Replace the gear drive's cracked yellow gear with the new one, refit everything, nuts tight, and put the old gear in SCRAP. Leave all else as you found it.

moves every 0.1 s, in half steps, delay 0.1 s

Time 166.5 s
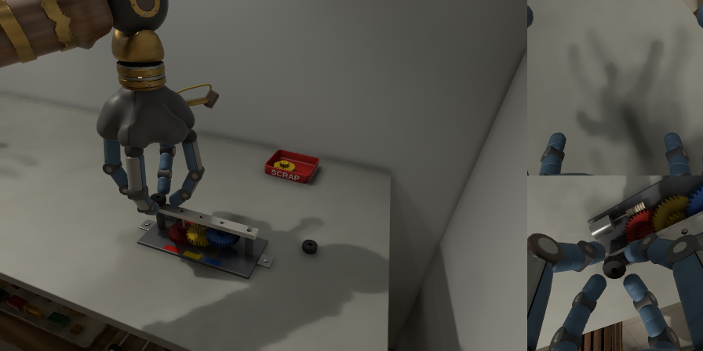C530 R461573359500600500503500400035t500472679i528500679m500527679r472500679e381517292 L326559411563569463479469407195t500610679i610500679m500390679r390500679e235516344

R499498496500406500500
R498498500500406500500
R498498500500406500500
R498498500502406500500
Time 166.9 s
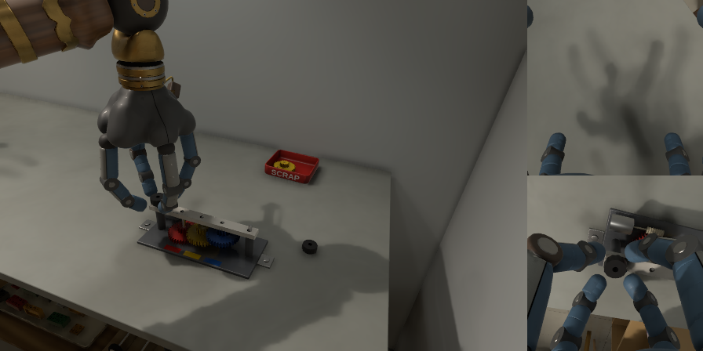C530 R461573359500600500569500428035t500472679i528500679m500527679r472500679e382517292 L326558411563569463479469407195t500610679i610500679m500390679r390500679e235516344

R498498500502406500500
R500498498500406498500
R500498498500406498500
R498498498500406500500
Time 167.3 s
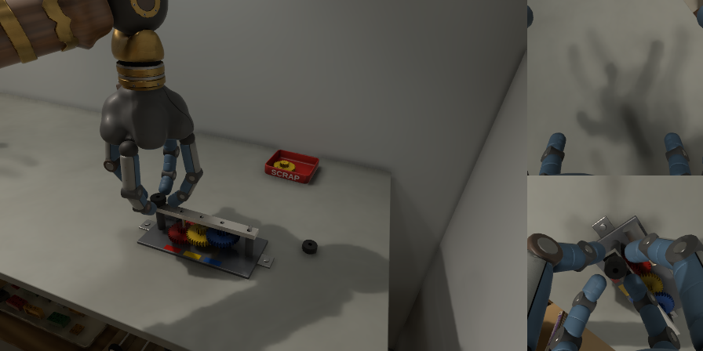C530 R461573359500600500600500501035t500472679i528500679m500527679r472500679e382517291 L326559411563569463479469407195t500610679i610500679m500390679r390500679e235516344

R498498500500408500500
R498498500500408500500
R498498498500406500500e509498493
R498498498500406500500
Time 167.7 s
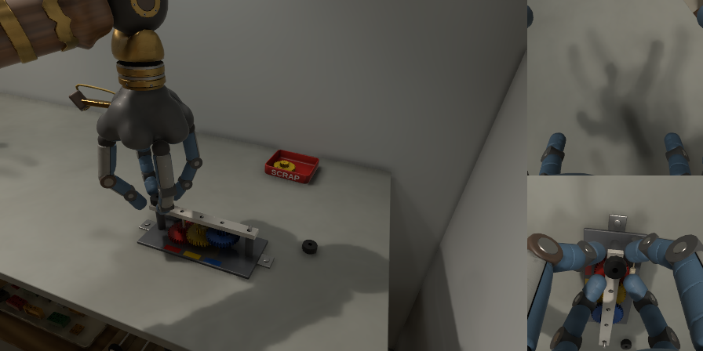C530 R461573359500600500580500560035t500472679i528500679m500527679r472500679e382517291 L326559411563569463479469407195t500610679i610500679m500390679r390500679e235516344

R500498498500406500500
R498498500500406500500
R498498500500406498500
R498498500500406498500
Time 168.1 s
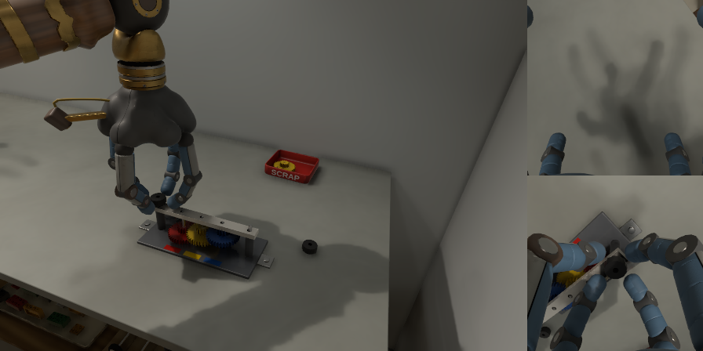C530 R461573359500600500520500598035t500472679i528500679m500527679r472500679e383517290 L326559411563569463479469407195t500610679i610500679m500390679r390500679e235516344

R498496498500406500500
R498496498500406500500
R498498498500406500500
R498498500500408500500
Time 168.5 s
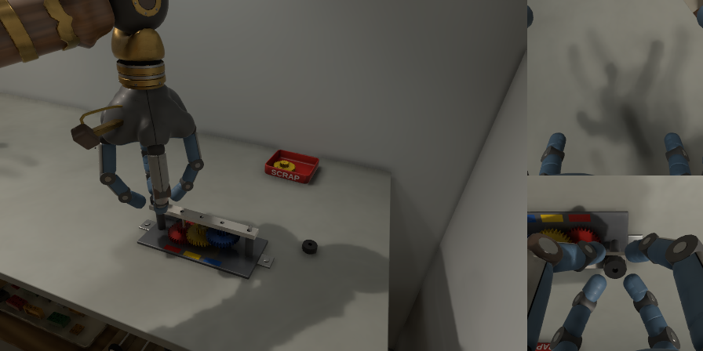C530 R461573359500600500450500587035t500472679i528500679m500527679r472500679e384517290 L326559411563569463479469407195t500610679i610500679m500390679r390500679e235516344

R500498500502408498500e509500493
R498498498502406498500
R499498496500406500500
R498498500500406500500t500504500i496500500m500497500r504500500
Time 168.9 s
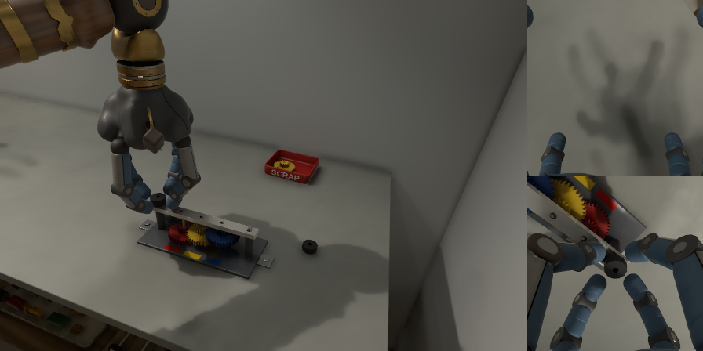C530 R461573359500600500403500523035t500472679i528500679m500527679r472500679e385517289 L326558411563569463479469407195t500610679i610500679m500390679r390500679e235516344

R498498500500406498500t500505500i495500500m500496500r505500500
R496498499500412498500t500505500i495500500m500495500r505500500
R498498498500446500500t500505500i495500500m500495500r506500500
Rt500505500i495500500m500495500r506500500
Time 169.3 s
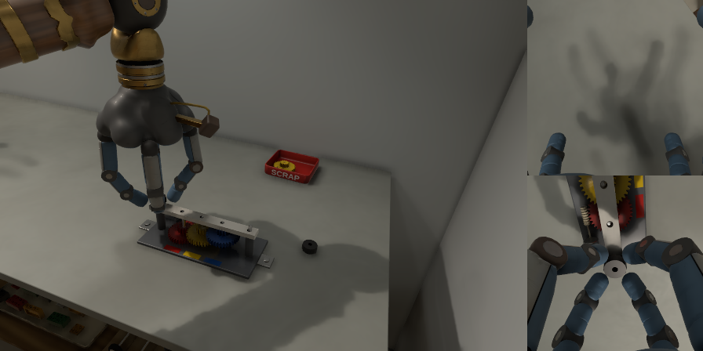C530 R461573359500600500407500463028t500477679i524500679m500524679r476500679e385517289 L326559411563569463479469407195t500610679i610500679m500390679r390500679e235516344

Rt500505500i495500500m500495500r506500500
Rt500500499i494500500m499500500r501500499
R498500498500508500500t500508495i489500494m500489494r512500493
R498500498500540500500t500516491i479500487m500479487r523500486
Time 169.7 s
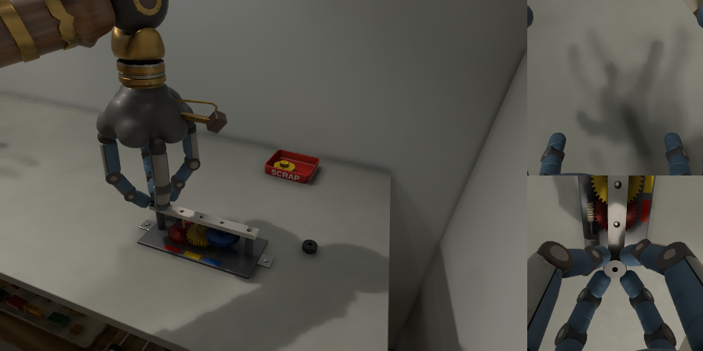C530 R461573359500600500410500456023t500479680i521500680m500521680r479500680e385517289 L326558411563569463479469407195t500610679i610500679m500390679r390500679e235516344

R498500500500574500500t500516491i479501486m500478487r524500486
R498498500500590500500t500516491i479501487m499478487r525499486
R496498499500594500500t500517490i476501485m499475485r527499484
R496498499500594500500t500519489i473501482m499472482r530499481
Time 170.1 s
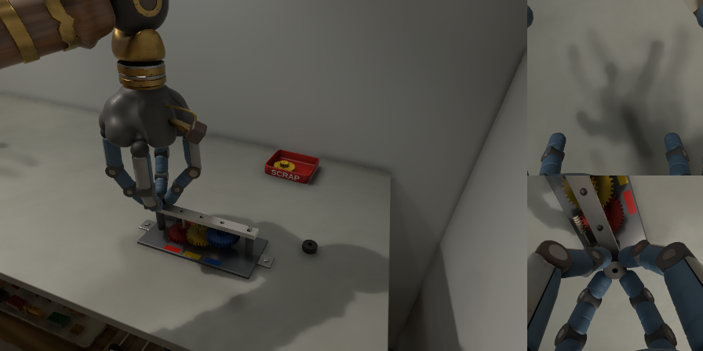C530 R461573359500600500400500502019t500481678i519500678m501520678r480501679e384517289 L326559411563569463479469407195t500610679i610500679m500390679r390500679e235516344

R498498500500592500500
R498498500500592500500
R498496500500592500500m500473483
R498498500500592500500
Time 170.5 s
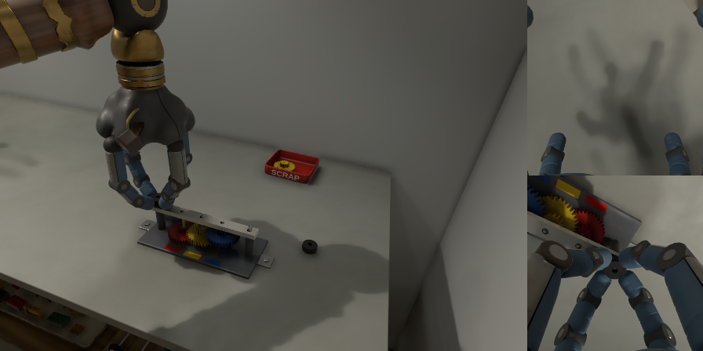C530 R461573359500600500426500567019t500481678i518500678m500519678r480500679e383517290 L326558411563569463479469407195t500610679i610500679m500390679r390500679e235516344

R498498500500594500500e509498497
R500496498500594502500
R500498498500592502500
R500498498500592500500i474499483
